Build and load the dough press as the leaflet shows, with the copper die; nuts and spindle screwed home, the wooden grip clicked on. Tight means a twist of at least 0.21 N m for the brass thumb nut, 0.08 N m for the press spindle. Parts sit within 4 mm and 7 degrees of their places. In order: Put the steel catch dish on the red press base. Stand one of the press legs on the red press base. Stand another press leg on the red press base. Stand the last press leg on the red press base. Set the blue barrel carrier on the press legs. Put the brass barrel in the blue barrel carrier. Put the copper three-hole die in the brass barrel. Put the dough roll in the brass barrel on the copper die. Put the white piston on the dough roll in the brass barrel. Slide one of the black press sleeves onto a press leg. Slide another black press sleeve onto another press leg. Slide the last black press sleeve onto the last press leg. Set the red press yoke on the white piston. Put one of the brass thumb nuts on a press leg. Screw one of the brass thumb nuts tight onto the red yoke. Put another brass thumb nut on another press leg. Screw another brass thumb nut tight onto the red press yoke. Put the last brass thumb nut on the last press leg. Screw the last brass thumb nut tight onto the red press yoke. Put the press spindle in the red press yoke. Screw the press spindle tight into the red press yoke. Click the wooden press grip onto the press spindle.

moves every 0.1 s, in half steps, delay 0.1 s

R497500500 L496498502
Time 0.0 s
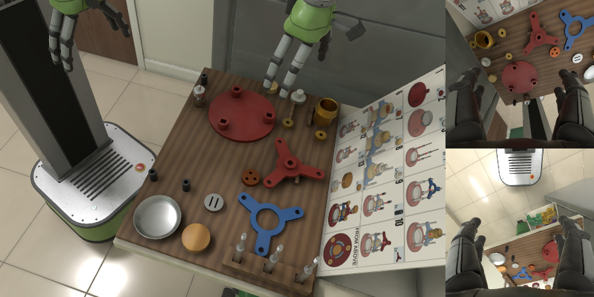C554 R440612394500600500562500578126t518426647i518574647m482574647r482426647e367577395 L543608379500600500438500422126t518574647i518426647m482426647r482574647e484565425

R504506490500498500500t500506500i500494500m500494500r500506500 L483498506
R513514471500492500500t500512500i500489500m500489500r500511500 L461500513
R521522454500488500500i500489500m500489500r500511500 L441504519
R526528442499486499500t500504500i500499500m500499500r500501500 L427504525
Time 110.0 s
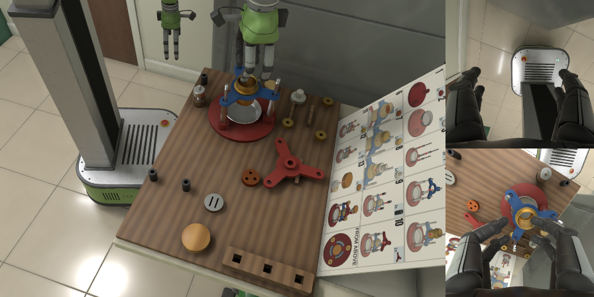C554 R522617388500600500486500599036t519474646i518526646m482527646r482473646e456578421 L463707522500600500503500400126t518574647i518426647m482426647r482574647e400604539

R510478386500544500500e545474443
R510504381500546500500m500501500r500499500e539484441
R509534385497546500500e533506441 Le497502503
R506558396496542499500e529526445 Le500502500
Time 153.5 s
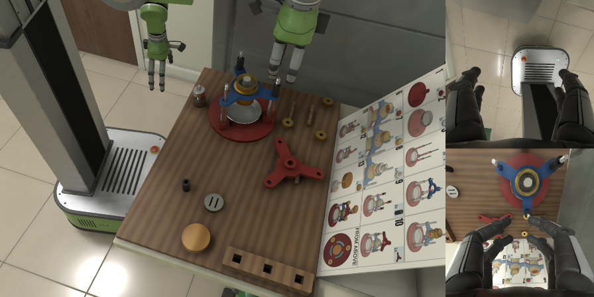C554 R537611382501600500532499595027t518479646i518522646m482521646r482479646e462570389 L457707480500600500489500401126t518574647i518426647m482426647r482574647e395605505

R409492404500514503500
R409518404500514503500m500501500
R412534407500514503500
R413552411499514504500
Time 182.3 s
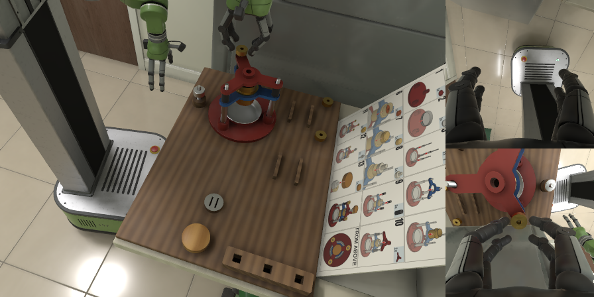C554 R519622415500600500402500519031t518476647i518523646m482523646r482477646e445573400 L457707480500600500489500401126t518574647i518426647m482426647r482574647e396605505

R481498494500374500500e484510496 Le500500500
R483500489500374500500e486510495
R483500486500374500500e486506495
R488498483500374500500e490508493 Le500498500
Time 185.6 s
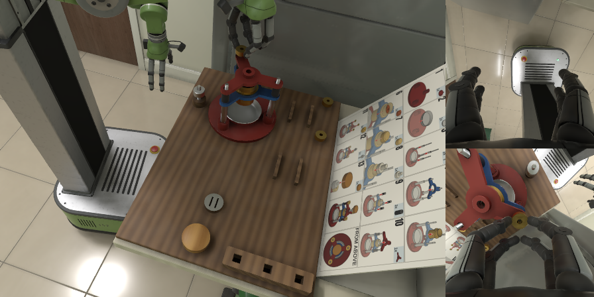C554 R523622412500600500460500592023t518481647i518520647m482509643r482491643e450581400 L457707480500600500489500401126t518574647i518426647m482426647r482574647e396605505

R499500480500624500500i500490497e498502493
R496500480500626500500t500508497i500489496m500501500r500499500e496502493
R492500482500626500500t500509497e491502492
R488500483500626500500t500508497e487502493
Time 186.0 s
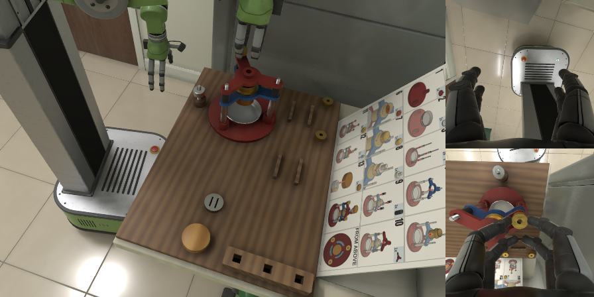C554 R523622409500600500536500593023t518481647i518520647m482510644r482490644e450581399 L457707480500600500489500401126t518574647i518426647m482426647r482574647e396605505

R485500486500624500500t500509497i500488496m500499500r500501500e486502495
R483498489500624500500t500510496i500486495m500497499r500503499e484502496
R481500494500626500500t500511496i500484495m500496499r500504499e483504498
R480500498500626500500i500485495r500503499e483504501
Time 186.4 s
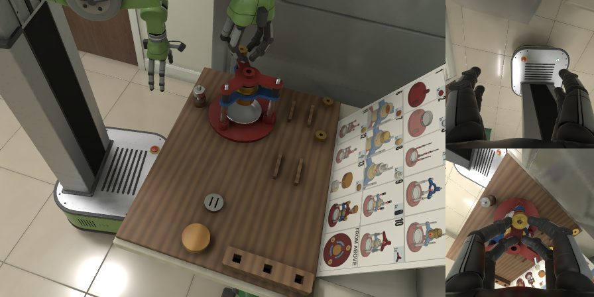C554 R519622406500600500598500520022t518481647i518520647m482508643r482492643e446582398 L457707480500600500489500401126t518574647i518426647m482426647r482574647e396604505

R479500502500626500500m500499500r500501500e483508498
R480498504500616500500t500510497i500486496r500499500e489516500 Le499500501
R487498505500576500500t500509497i500487496m500501500
R496500502500530500500t500508497i499488496m500502500r500498500
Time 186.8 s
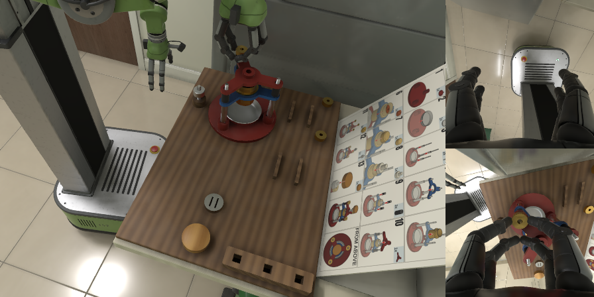C554 R516622407500600500586500449023t518482647i518520647m482507643r482492643e444584398 L457707480500600500489500401126t518574647i518426647m482426647r482574647e396605505

Ri499489496m500503501r500498501
Rr500497501
Rt500506498i500491498m500501501r500499501
R499498499500494500500t500502500i500497500m500499500r500501500
R501498499500484500500t500499500i500501500m500499499r500501499
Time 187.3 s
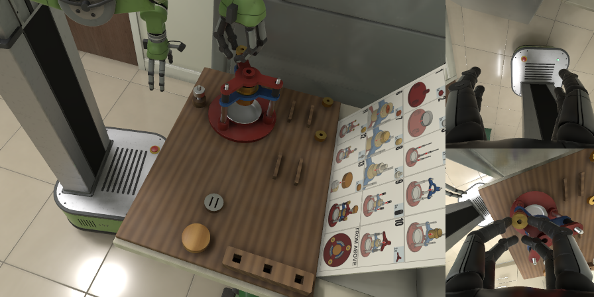C554 R516622407500600500583500445023t518481647i518520647m482510644r482490644e444584398 L457707480500600500489500401126t518574647i518426647m482426647r482574647e396604505

R503500497500466500500t500499500i500501500m500500499r500500499
R506500497500444500500t500498500i500502500m500502500r500498500
R511500497500414500500t500498499i500502499m500503500r500497500
R515498498500390500500t500496499i500505499m500508501r500493501
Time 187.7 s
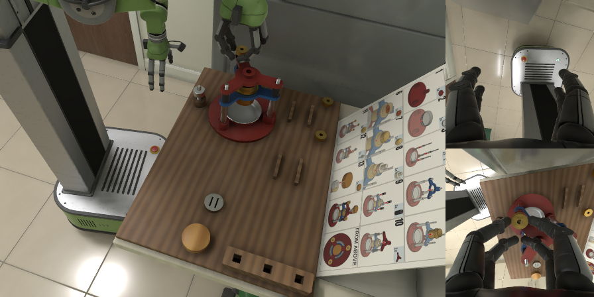C554 R517622407500600500594500465027t518479647i518522647m482510643r482490643e444583398 L457707480500600500489500401126t518574647i518426647m482426647r482574647e396604505

R516498501499378499500i500503499m500510502r500490502
R514498505499376499500t500498500i500501500m500510503r500490503e509470503 Le499500499
R515498511500374500500m500507502
R512498514500374500500t500501500m500505501r500495501
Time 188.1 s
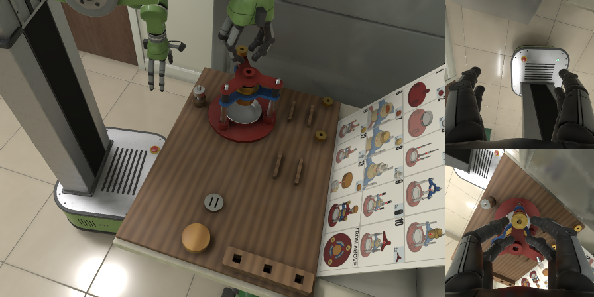C554 R521622407500600500583500555034t518475646i518525646m482520645r482480645e447577398 L457707480500600500489500401126t518574647i518426647m482426647r482574647e396604505

R508500515501374499500m500503501r500497501
R503500517501376499500
R499498518500376500500
R496498519500374500500e500490506
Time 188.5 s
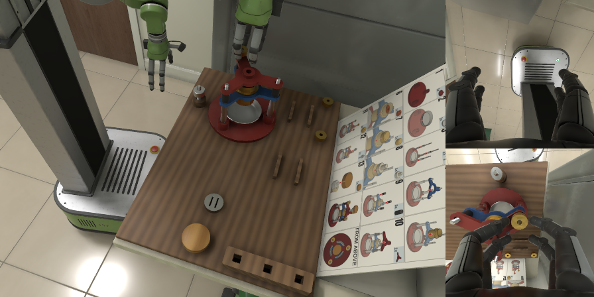C554 R523622410500600500519500598032t518476646i518524647m482524646r482476646e448574399 L457707480500600500489500401126t518574647i518426647m482426647r482574647e396604505

R492498517500374500500e496498504
R489498515501376499500e492504503
R485498513501374499500e489506503
R481500509500374500500e487506502
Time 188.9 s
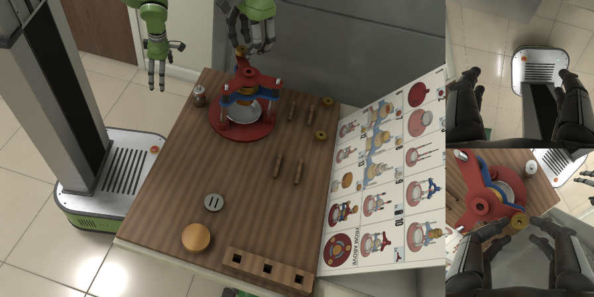C554 R522622414500600500427500569032t518476646i518524647m482524647r482476647e447573400 L457707480500600500489500401126t518574647i518426647m482426647r482574647e396605505

R479500505500374500500e486504501
R479498502500374500500e484510499 Le500498500
R480498498500374500500e486510498
R481498494500376500500e484508496
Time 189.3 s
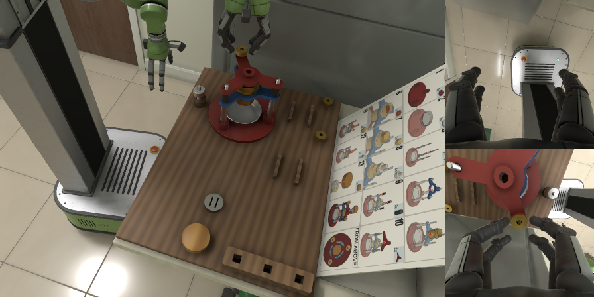C554 R518622415500600500400500497032t518476646i518524647m482524647r482476647e444574400 L457707480500600500489500401126t518574647i518426647m482426647r482574647e396605505

R483500489500376500500e486506495
R483500486500374500500e486508495
R488498483500374500500e490508493 Le499500501
R492500482500374500500e494504495
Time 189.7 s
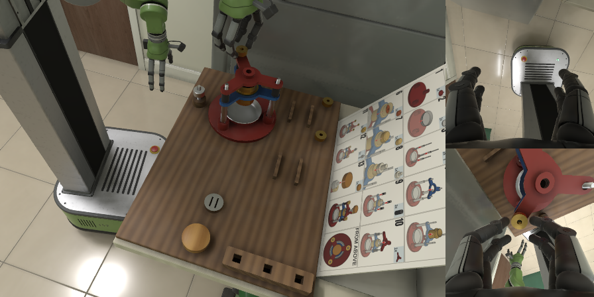C554 R515622413500600500440500420032t518476646i518524647m482524647r482476647e441576399 L457707480500600500489500401126t518574647i518426647m482426647r482574647e396605505

R496500480500374500500e497498494
R498500482500382500500e498498496
R500498489500424500500e501500499
R500500494500470500500e503500500
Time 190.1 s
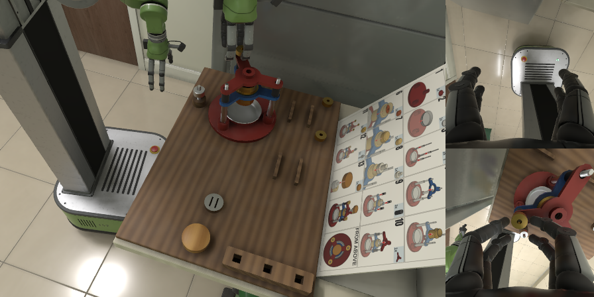C554 R514622409500600500531500405032t518476646i518524647m482524647r482476647e440576398 L457707480500600500489500401126t518574647i518426647m482426647r482574647e396605505

hold
hold
R497498500t500502500i500497500m500497500r500503500
R497498500500502500500t500505500i500495500m500495500r500505500
Rm500495500
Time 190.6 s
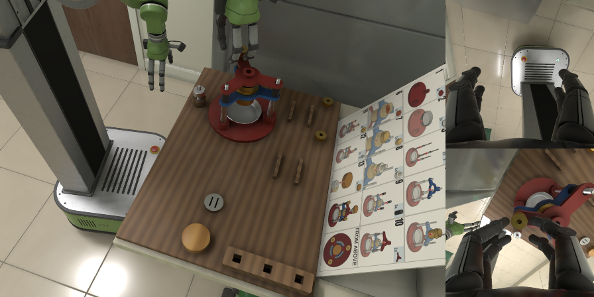C554 R514622409500600500536500407031t518476646i518524647m482524647r482476647e440576398 L457707480500600500489500401126t518574647i518426647m482426647r482574647e396605505

R499500501500502500500t500505500i500495500m500495500r500505500
R499500501500504500500t500505499i500493498m500493498r500507498
R497498500500512500500t500515494i500477491m500479491r500521491
R497500503500534500500t500524488i500465481m500468482r500532482
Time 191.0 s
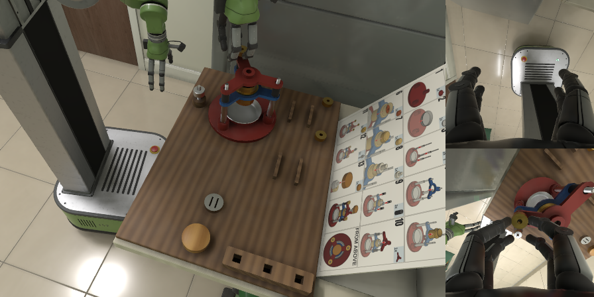C554 R514622409500600500535500406025t518480647i518521647m482517646r482483646e440576398 L457707480500600500489500401126t518574647i518426647m482426647r482574647e396605505

R497500509500560500500t500522490i500468484m500476487r500524487
R498498514500590500500i500470486m500485493r500515493
R501498517499612499500t501520492i500472488m500487495r500513495
R505498518499622499500t501518493i500474489m500488495r500511495
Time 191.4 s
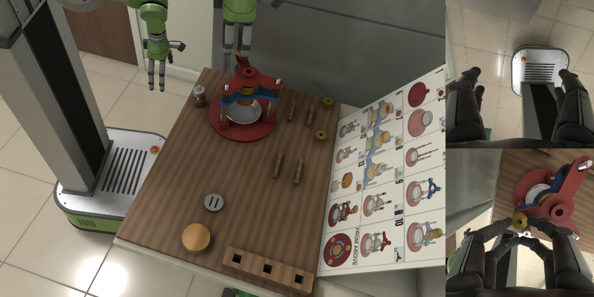C554 R514622411500600500495500400021t518482646i518519646m482505641r482495641e441578398 L457707480500600500489500401126t518574647i518426647m482426647r482574647e396605505

R508498515500626500500t501517494i500475490m500490496r500510496
R512498511500626500500t500515494i500477491m500492496r500508496e519506506
R514498508500626500500t500514495i500480493m500494498r500506498e517496505
R516500507500624500500t500513495i500482493m500496498r500504498e516496504
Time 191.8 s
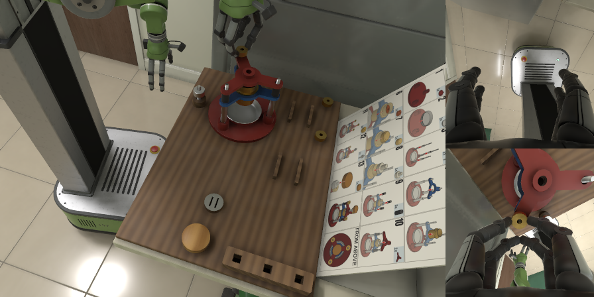C554 R516622414500600500420500441022t518481647i518519646m482506642r482494642e444582400 L457707480500600500489500401126t518574647i518426647m482426647r482574647e396604505

R517500502500626500500t500511496i500484494m500497499r500502499e517500502
R515498498499626499500i500485495m500499499r500501499e516500501
R515498492499626499500t500510497i500486496r500501500e516504501 Le499500501
R514500488501624499500r500501500e511502497
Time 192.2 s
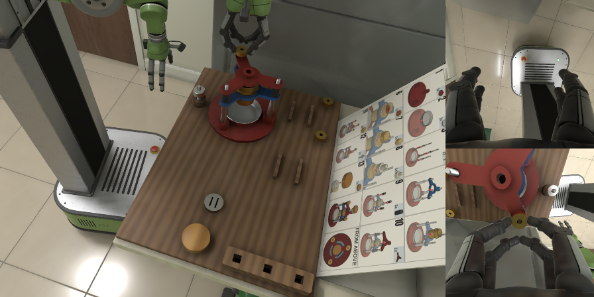C554 R520622415500600500403500526022t518481647i518519647m482506643r482493643e448581401 L457707480500600500489500401126t518574647i518426647m482426647r482574647e396605505

R512500487501624499500t501509497m500499500e510498495
R507500484500624500500i500487495e507500496
R504500481500626500500t501508497i500488496m500501500r500499500e505502494
R499500480500626500500m500501500e503506494 Le500500500
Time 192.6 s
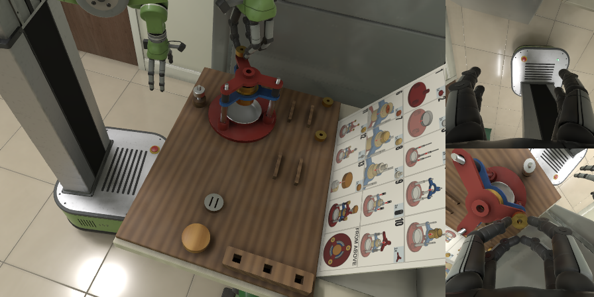C554 R523622412500600500470500595023t518481647i518519647m482507643r482493643e450581400 L457707480500600500489500401126t518574647i518426647m482426647r482574647e396605505

R496500480500624500500i500489497e497504494
R492500482500626500500i500488496e493502493
R488500483500626500500t500510496i500486495m500498499r500502499e488500495
R484500485500626500500m500497499r500503499e487502496
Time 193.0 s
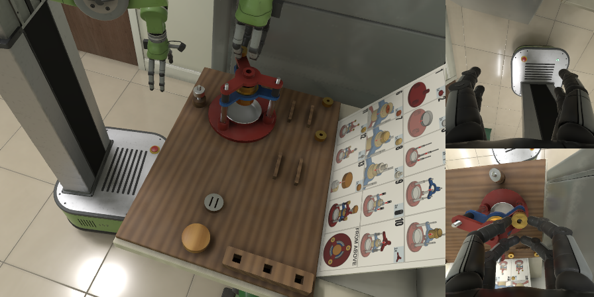C554 R523622409500600500546500589023t519481647i518520647m482508643r482492643e450582399 L457707480500600500489500401126t518574647i518426647m482426647r482574647e396604505

R481498488499624499500i500485495e484502496
R480498495499624499500t500511496i500484494m500496499r500504499e483502498
R479500499500624500500e484504499
R479500502500626500500m500497499r500503499e487510499
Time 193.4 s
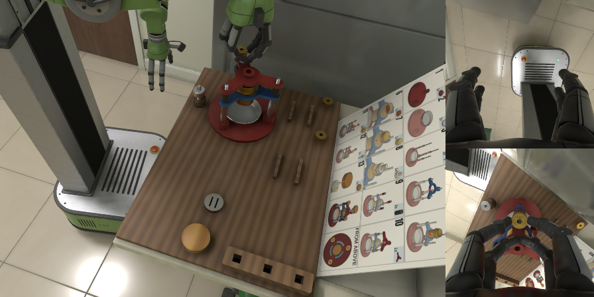C554 R520622406500600500598500520023t518481646i518519647m482507643r482493643e446582398 L457707480500600500489500401126t518574647i518426647m482426647r482574647e396604505

R480500504500618500500i500485495m500498499r500502499
R487500505500576500500
R494500503500530500500t500510497i501486495m500499499r500501499
hold
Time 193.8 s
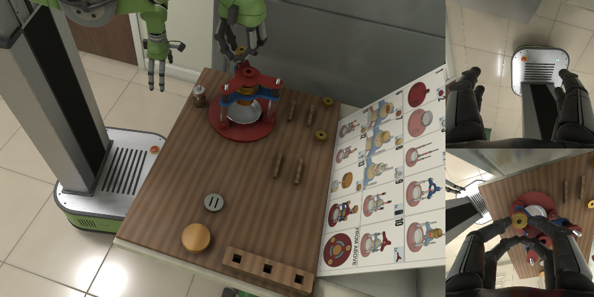C554 R516622407500600500584500446023t518481646i518519647m482507643r482493643e444585398 L457706480500600500489500401126t518574647i518426647m482426647r482574647e396604505

Rt500509497m500499500
R499498499t500507498i500490497m500499500r500501500
R499498499500492500500t500502499i500497499m500499500r500501500
R501500499500484500500t500499500i500501500m500500499r500499500
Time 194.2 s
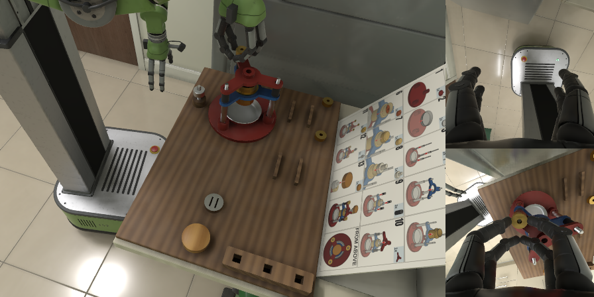C554 R516622407500600500584500446024t518480647i518520647m482507643r482493643e444585398 L457707480500600500489500401126t518574647i518426647m482426647r482574647e396604505

R503500497500466500500t500499500i500501500m500501500r500499500
R506500497500446500500t500498500i500502500m500502500r500498500
R511498497500416500500t500498500i500502500m500503500r500497500
R515498498500390500500t500496500i500504500m500508501r500492501
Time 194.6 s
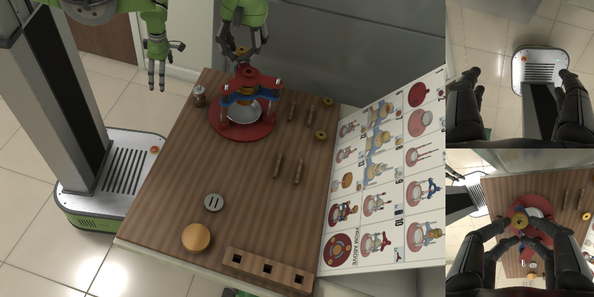C554 R517623406500600500596500472028t518478647i518522647m482508643r482491643e444584398 L457707480500600500489500401126t518574647i518426647m482426647r482574647e396604505

R517498502500376500500t500498500m500512503r500489503
R516498507500374500500i500501500m500512503r500489503e510470501 Le501500501
R513498509500374500500m500509502r500491502e509468503 Le500500500
R510498512501376499500m500505501e507474504
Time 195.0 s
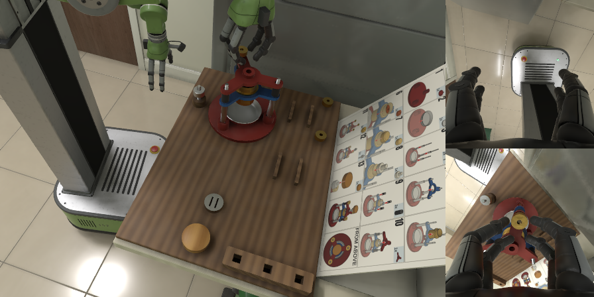C554 R521622407500600500583501556033t518476647i518525647m482520645r482481646e447579398 L457707480500600500489500401126t518574647i518426647m482426647r482574647e396604505

R508498515501376499500m500503501e504476504 Le501498499
R506498517500374500500
R499500518500374500500
R496498519501376499500e497494506
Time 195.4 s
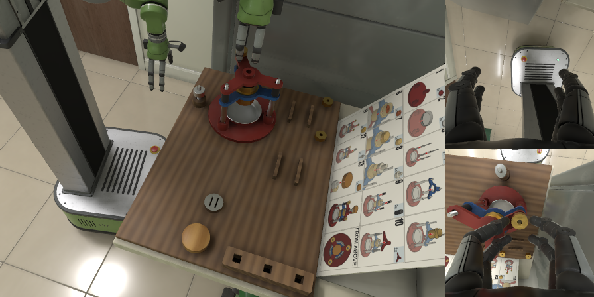C554 R523622410500600500508500600033t518476647i518524647m482523646r482477646e448574399 L457707480500600500489500401126t518574647i518426647m482426647r482574647e396604505

R491500516500376500500e495502506
R488498516500376500500e493504504
R485498513500374500500e489502503
R482498511500374500500e486506501
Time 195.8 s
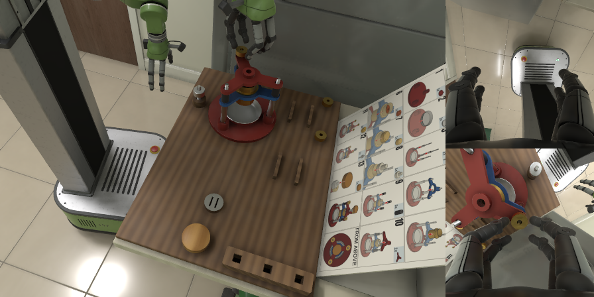C554 R522622414500600500427500569033t518476647i518524647m482523647r482477646e447573400 L457707480500600500489500401126t518574647i518426647m482426647r482574647e396604505

R479498505500374500500e484508499
R479498502500374500500e484508499
R480500498500374500500e484508496
R480500495500376500500e484508496
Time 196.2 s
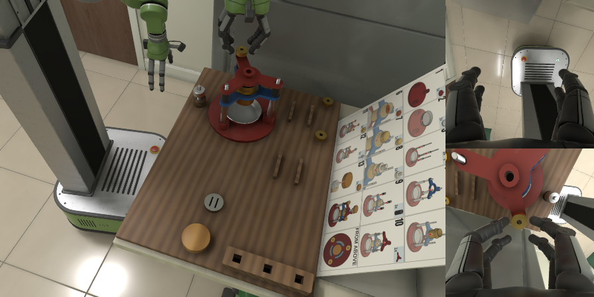C554 R518622415500600500401500486033t518476647i518524647m482523647r482477646e444574400 L457707480500600500489500401126t518574647i518426647m482426647r482574647e396605505

R483498489501374501500e483506495
R484498485501374501500e488506495 Le500498500
R488500483500374500500e490504493
R491502481500374500500e491504495
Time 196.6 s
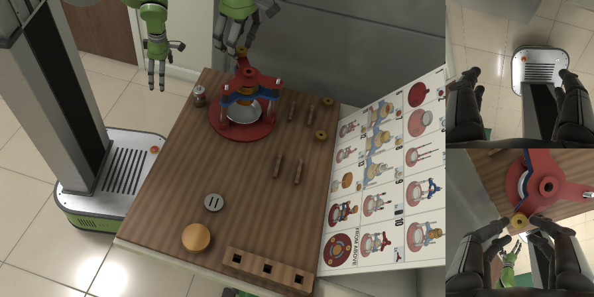C554 R515622413500600500450500413033t518476647i518524647m482523647r482477646e441576399 L457706480500600500489500401126t518574647i518426647m482426647r482574647e396605505

R496500480500374500500e497502494
R499498483500382500500e498498496
R500498489500424500500
R500500494500470500500
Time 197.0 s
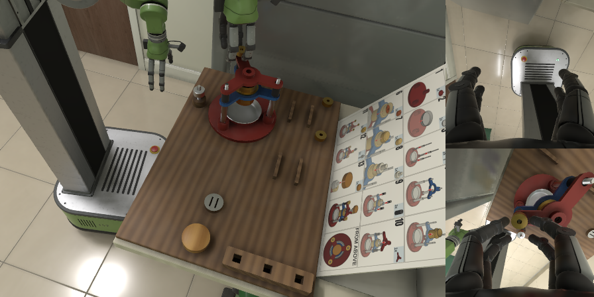C554 R514622409500600500534500406032t518476647i518524647m482523647r482477646e440575398 L457706480500600500489500401126t518574647i518426647m482426647r482574647e396604505

R499500499
hold
Rt500504500i500496500m500497500r500502501
Rt500506500i500494500m500495500r500504501
R497500500500502500500
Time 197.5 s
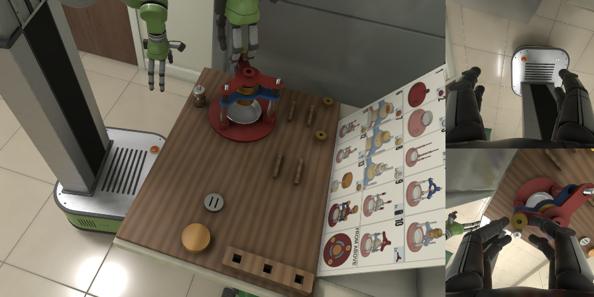C554 R514622409500600500537500407031t518477647i518524647m482523647r482477646e440575398 L457707480500600500489500401126t518574647i518426647m482426647r482574647e396605505

Rt500501500i500495500m500495500r500506500
R497500500500502500500t500510496i500486495m500488496r500513495
R497500500500504500500t500519492i500473488m500477489r500524489
R499500501500512500500t500522490i500470485m500475487r500525487
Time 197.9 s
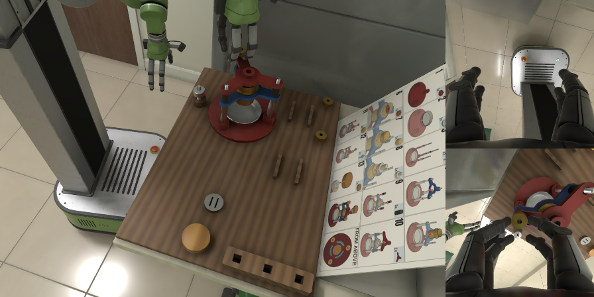C554 R514622409500600500536500407024t518480647i518520647m482516646r482484646e440575398 L457707480500600500489500401126t518574647i518426647m482426647r482574647e396605505

R497498506500534500500t500519492i500474488m500486493r500514493
R497498509500560500500t500519493i500475489m500490496r500510496
R499498513500590500500t500517494i500476490m500492497r500508497
R501498517500612500500i500477490m500493497r500507497
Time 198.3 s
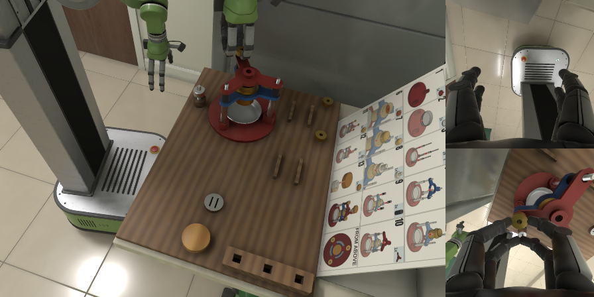C554 R514623410500600500513500401022t518481646i518519647m482506641r482495641e440577398 L457707480500600500489500401126t518574647i518426647m482426647r482574647e396605505

R503498517499624499500t501515495i500479492m500494498r500506498
R508498515499626499500t501514495i500481493m500496499r500504499
R512498514500626500500t500513496i500483494m500498500r500502500e517510505
R515500511500626500500t500511496i500485495m500499500r500501500e517500505
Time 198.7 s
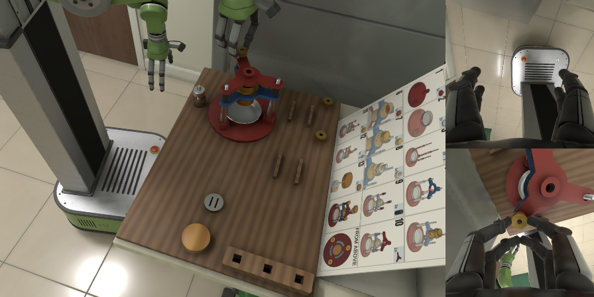C554 R515622414500600500435500424022t518481647i518519647m482506642r482494642e443581400 L457707480500600500489500401126t518574647i518426647m482426647r482574647e396605505

R516500507500624500500t500510496i500486495m500501500r500499500e517498502
R516498501500624500500t500508497i500489496m500503501r500497501e519504504 Le499500501
R517498497500626500500t500507498i500490497m500504501r500496501e517502499
R517500494500626500500e514500499
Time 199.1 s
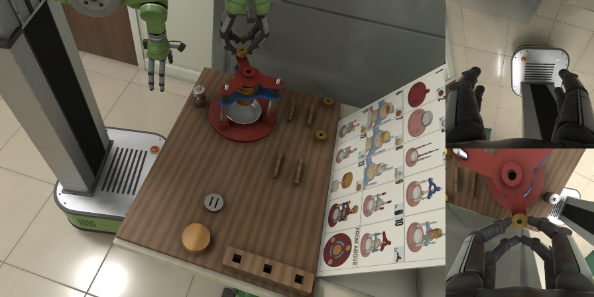C554 R519622415500600500400500503023t518481647i518519647m482508643r482492643e447582401 L457707480500600500489500401126t518574647i518426647m482426647r482574647e396605505

R514500491500626500500t500508497i500488496m500501500r500499500e514504499 Le500500500
R511498485499626499500t500510496i500487495m500498499r500502499e510502495
R508500483499624499500i500486495m500497499r500503499e505500494
R504500481500624500500t500511497i500485495m500496499r500504499e504500496
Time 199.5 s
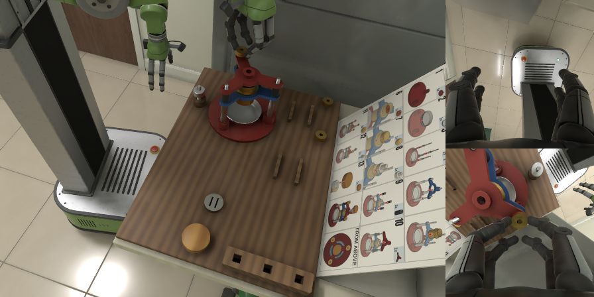C554 R522623413500600500441500580023t518481647i518520647m482510644r482490644e450582400 L457707480500600500489500401126t518574647i518426647m482426647r482574647e396604505

R499498480500626500500t501511496i500483494m500496499r500504499e500502492
R496498480500626500500e496502493
R492500482500626500500i500485495m500499500r500501500e491502492
R488498483500624500500t500509497i500487495m500501500r500499500e488502495
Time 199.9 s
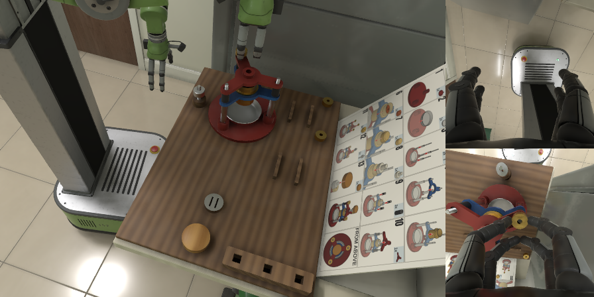C554 R523623409500600500526500597023t518481647i518520647m482507643r482493643e450582399 L457707480500600500489500401126t518574647i518426647m482426647r482574647e396605505

R483498486500624500500t500508497i500488496m500502500r500498500e486502495
R481500491500626500500t500507498i500489497m500503501r500497501e484502496
R481498494500626500500e483500498
R479498497500624500500t500509497i500486495m500499500r500501500e483502498
